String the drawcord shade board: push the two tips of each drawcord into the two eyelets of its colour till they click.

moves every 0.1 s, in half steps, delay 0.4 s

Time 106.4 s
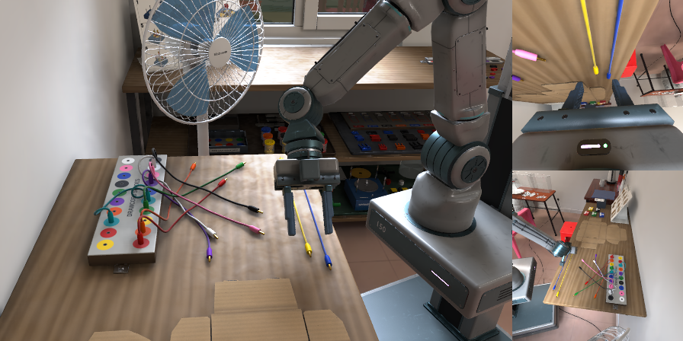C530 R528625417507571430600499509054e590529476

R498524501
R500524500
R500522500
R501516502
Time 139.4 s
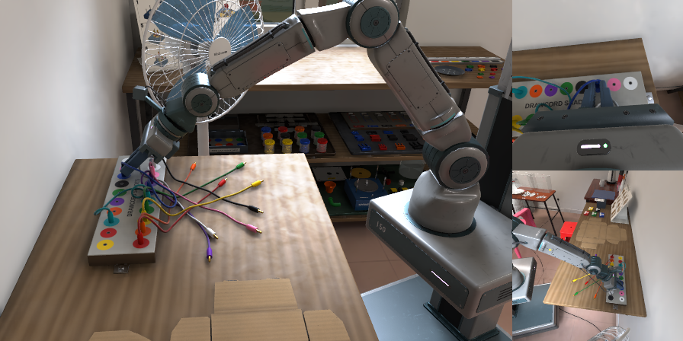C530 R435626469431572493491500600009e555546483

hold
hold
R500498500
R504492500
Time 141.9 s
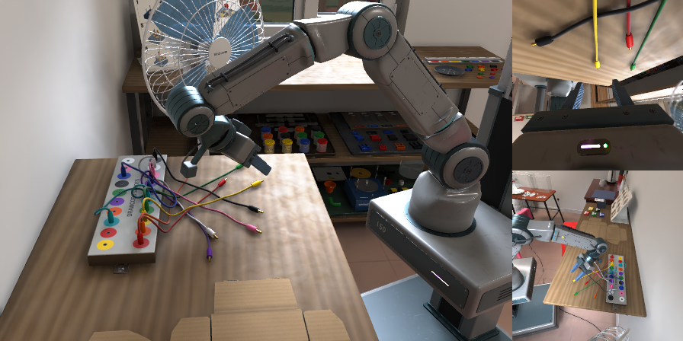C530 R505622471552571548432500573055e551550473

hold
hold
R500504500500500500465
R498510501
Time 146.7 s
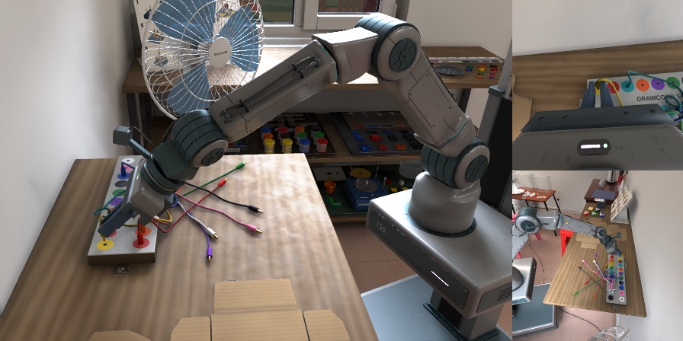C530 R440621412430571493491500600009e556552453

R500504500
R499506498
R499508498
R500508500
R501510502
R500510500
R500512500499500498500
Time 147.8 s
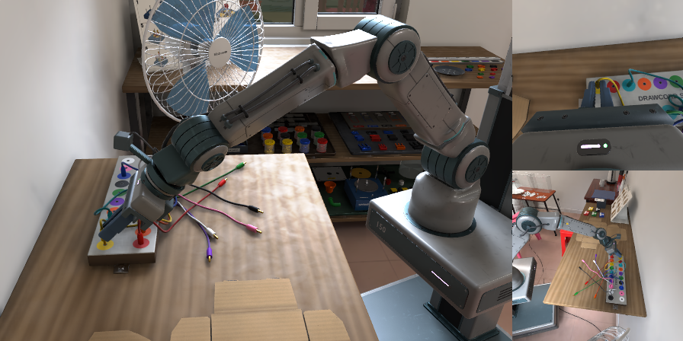C530 R440623412430571494491500600009e556552452

hold
R500514500
R500520500500500496500
R502526499
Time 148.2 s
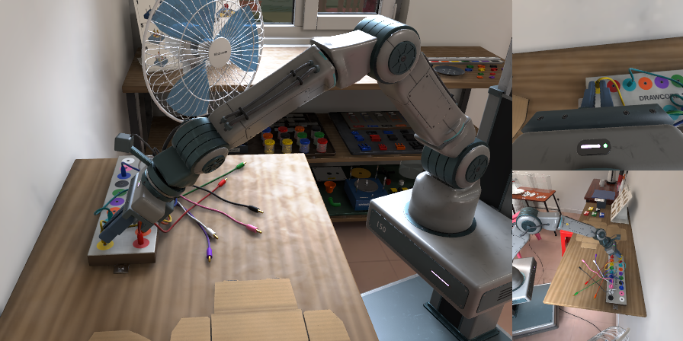C530 R440624412430571493491500600009e556553452

R500532500501500495500
R500534500
R500532500502500492500
hold
hold
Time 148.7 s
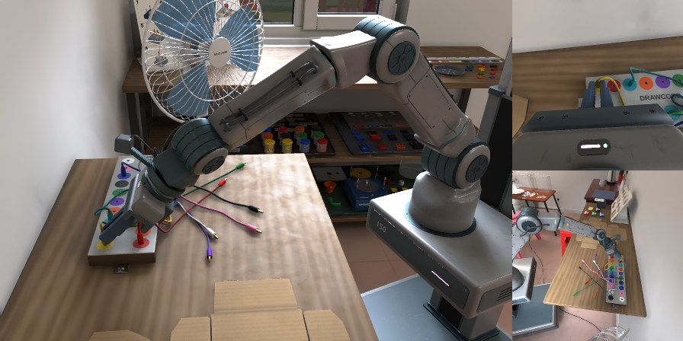C530 R440624412430571493490501600009e555553452

R500514500501500497500
R500504500500500500500
R500500500
R500496500500500500500
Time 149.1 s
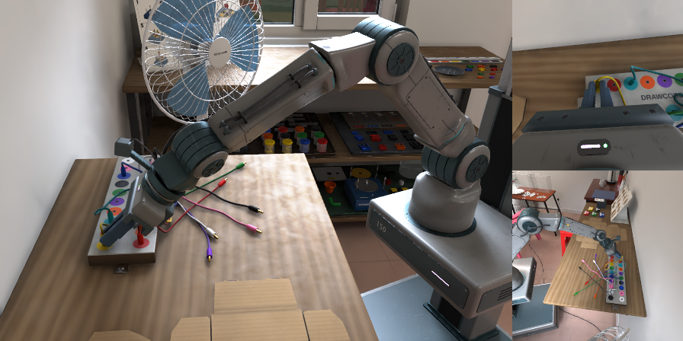C530 R440626412430571493490501600009e555553452

R500494500
hold
hold
R500494500498500501511
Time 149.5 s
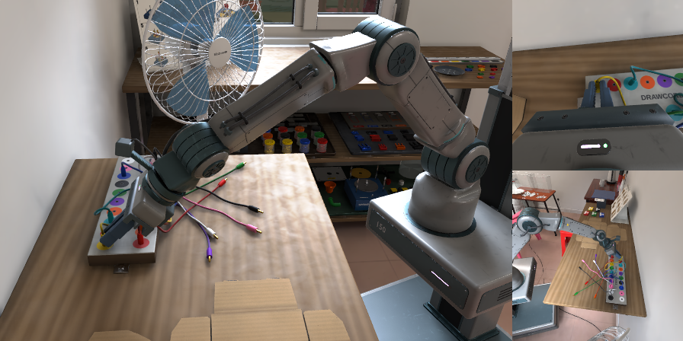C530 R440626412430571493490500600009e555553452

hold
hold
hold
R502498499
R507490500
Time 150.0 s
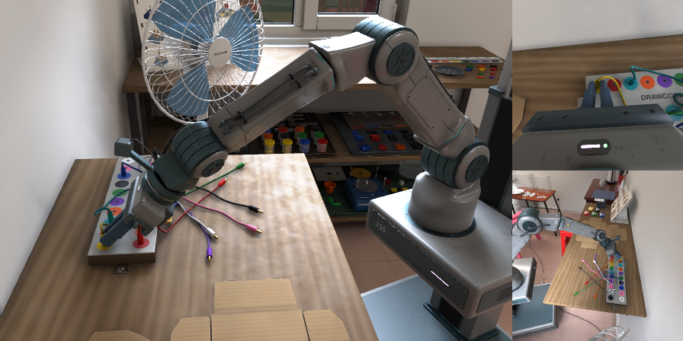C530 R440626412430571493490501600010e555553452

R514480503
R522470505
R537462515497506488500
R562458528495512468500
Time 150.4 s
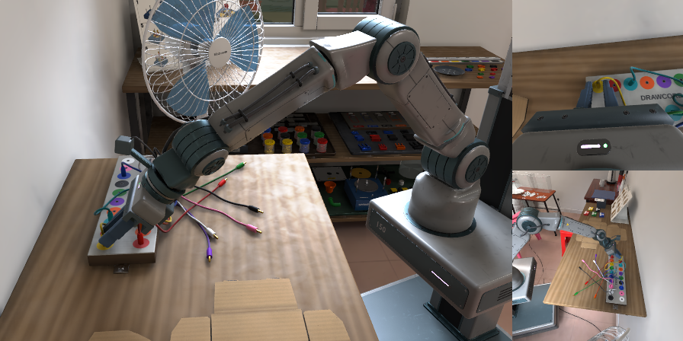C530 R440625412430571492490501600020e556553452

R586462548489518443500
R610470564483526422500
R624482577478530406500
R631492580476532395500
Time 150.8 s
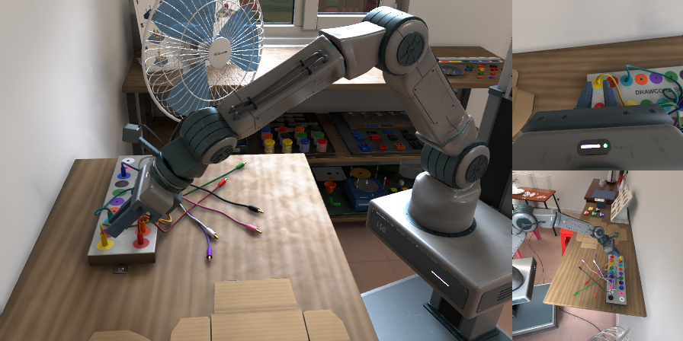C530 R445619413432573493492502600020e560548455

R632502581475532394500
R627510582477534392500
R617516576479532400535e457528564
R602526567480526414500
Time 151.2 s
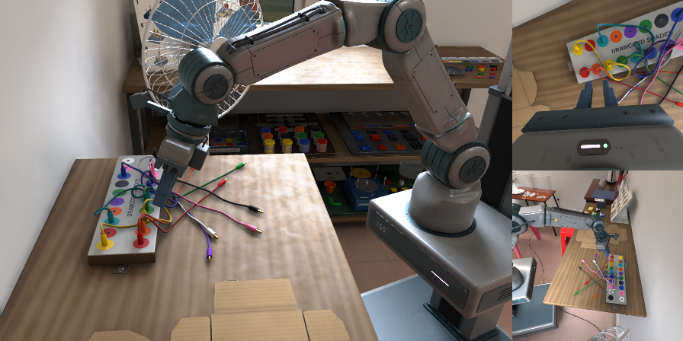C530 R466613425473596492513512598020e560544467

R574530548485518437500
R543532528491510463500
R519532512497504483500
R508532505
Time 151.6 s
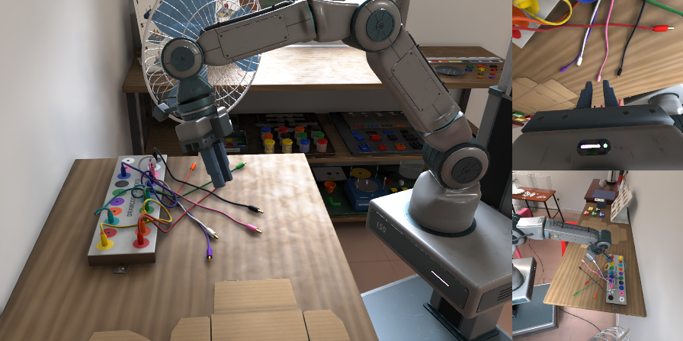C530 R492614441539588473544508590024e553548479

R501528502
R500520500
R500510500
R500504500
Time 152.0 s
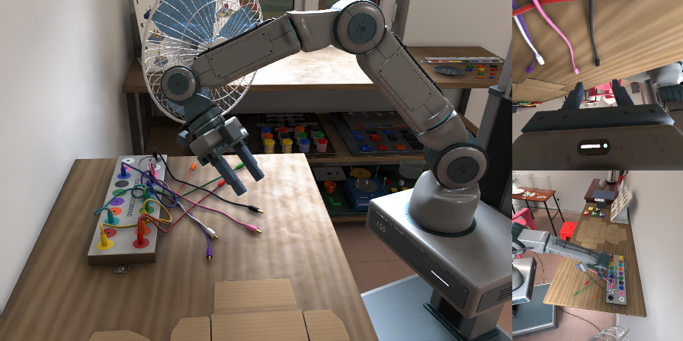C530 R502620447560571463553500585055e549551486

hold
hold
R500506500500502500465
R500512500500504500500
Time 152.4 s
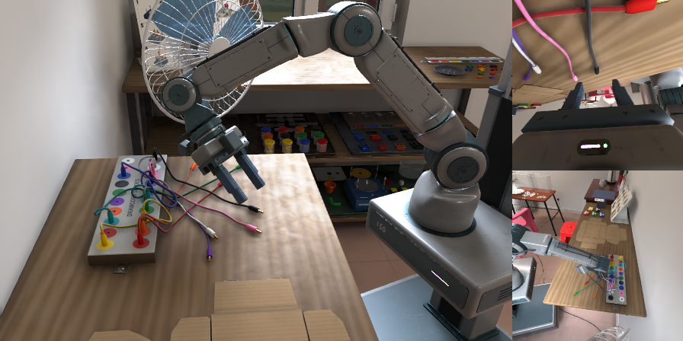C530 R502625448560570463553500585055e548552486

R500518500502504499500
R503522501503504501500
R502526499
R502526499498502501500
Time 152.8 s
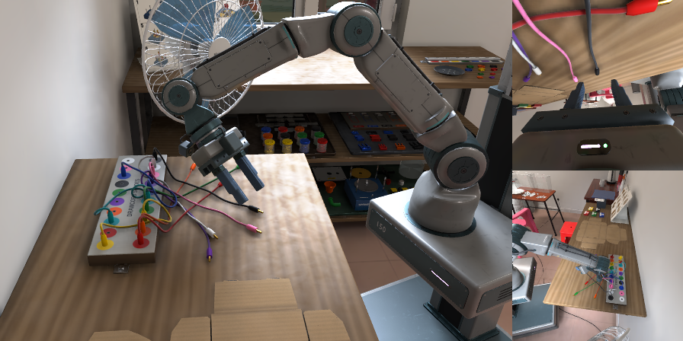C530 R502625447560570462554500584034e548552486

R500522500
R500514500
R500506500
hold
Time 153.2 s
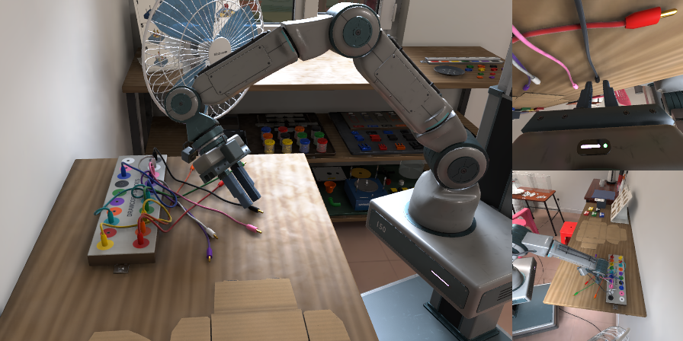C530 R503630447559571461555499583020e547553486

R500504500502500499481
hold
hold
R501506502501500502500
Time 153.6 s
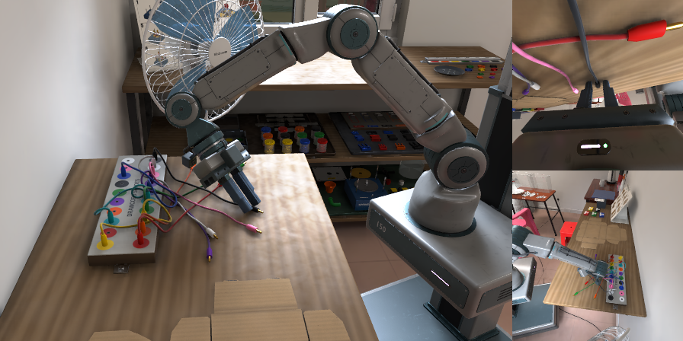C530 R503632447559570460556500583019e546554486

hold
hold
R501498502
R501490502
R494474501501498506500
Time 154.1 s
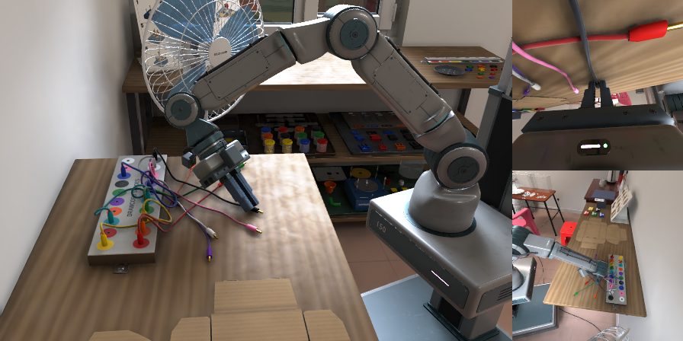C530 R503632447559570460556500583009e546554486

R479460504504494514500
R451454509508488533500
R423452512511482549500
R398448518516476568500
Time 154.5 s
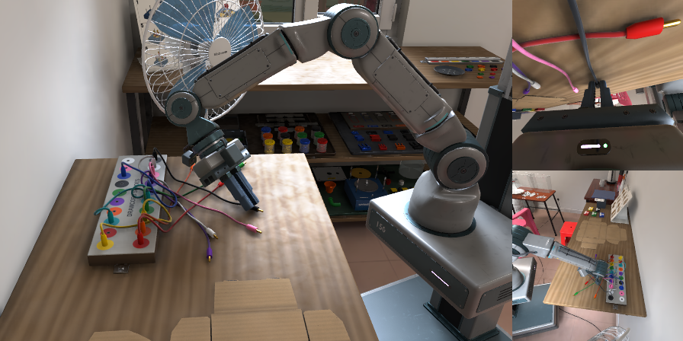C530 R503631448559571461556500583009e547553486

R380450522520474579500
R370454525522472585500
R366462526522470590500
R366476526522468590500
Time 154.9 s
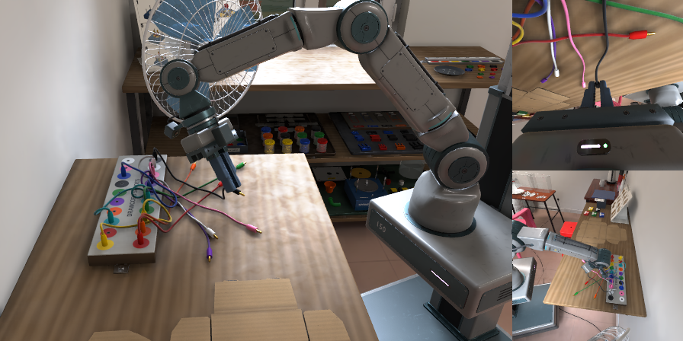C530 R491622450541586471547508588009e550550484

R370486525522468590500
R377502526521472584500
R391510522517474574500
R418520515513480555500
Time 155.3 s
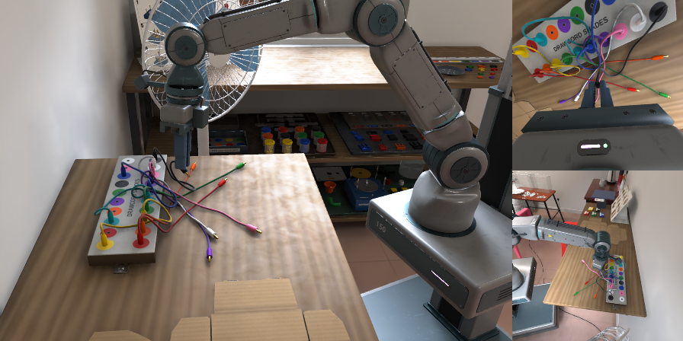C530 R464613455487599488520514597009e556545480

R445526510510488539500
R474528504504494521500
R492528502
R499522503
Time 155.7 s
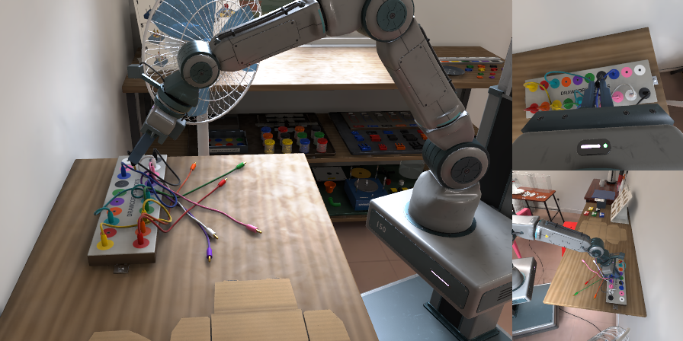C530 R440614460439579494495504600009e560543480

R500518500
R500512500
hold
hold
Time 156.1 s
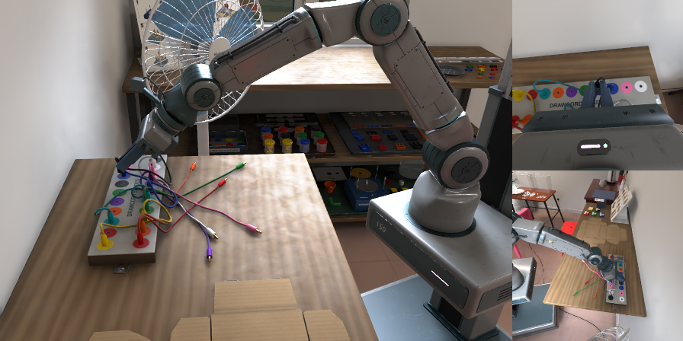C530 R435619461430571493491500600009e557544479

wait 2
R500504500
R500508500
R500510500
R500508500
R502508499
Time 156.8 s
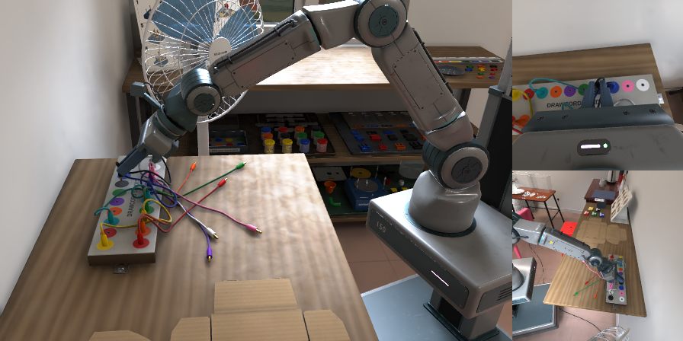C530 R435621461430571493491500600009e557545479

R501510497
R500512500
R500516500
hold
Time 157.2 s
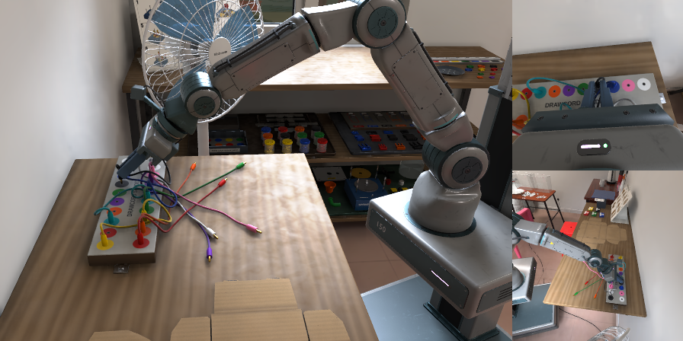C530 R435622461430571493491500600009e556545479

hold
hold
R500516500500500496500
R500522500
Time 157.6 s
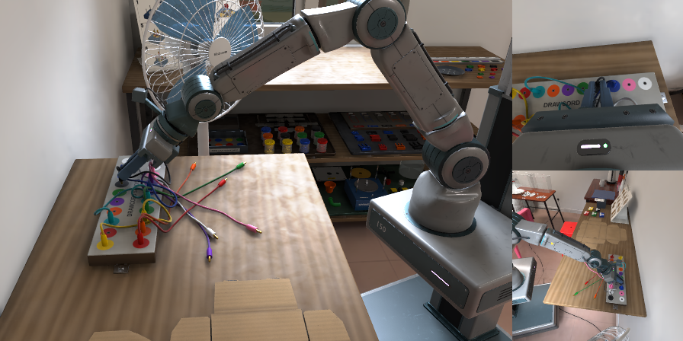C530 R435623461429570493491500600009e556545478

R502528499501500495500
R502532499500500493500
R502532499
R501532502
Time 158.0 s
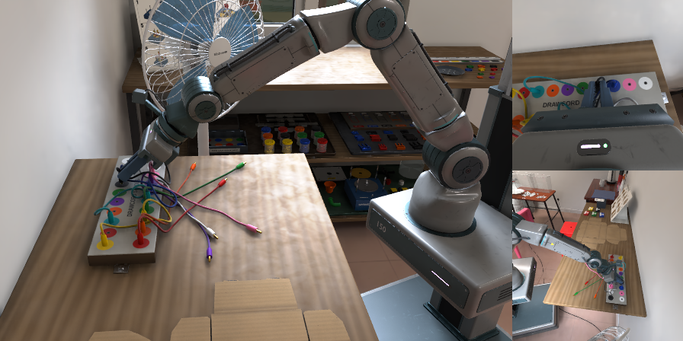C530 R435624461429570493491501600009e556546478

R500530500502500492500
hold
R500520500501500495500
R500512500501500497500
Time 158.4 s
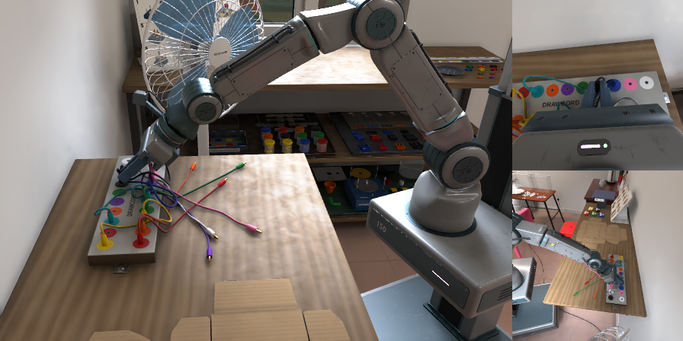C530 R435625461429570492490501600009e555546478

R500506500
R500502500499500498500
hold
R500502500500500500500
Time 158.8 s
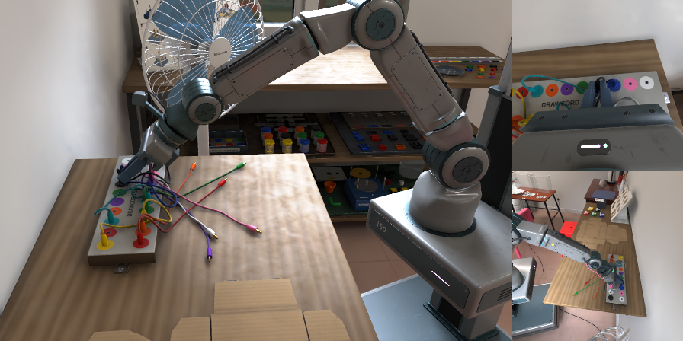C530 R435625461429570493490500600009e555546478

hold
hold
R500502500500500500510
R500502500500500500505
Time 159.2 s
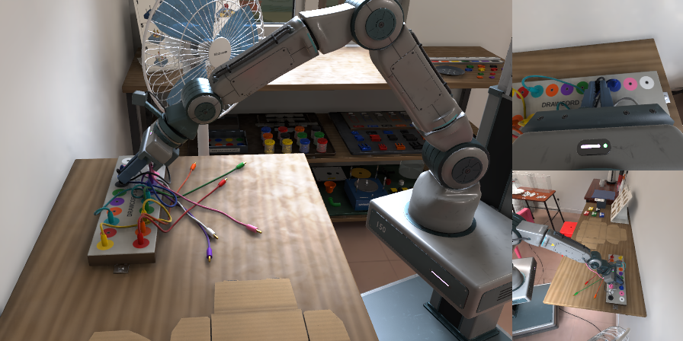C530 R435625461429570493490501600009e555546479

R499498498
R495486499
R490474499502500499500
R489470502
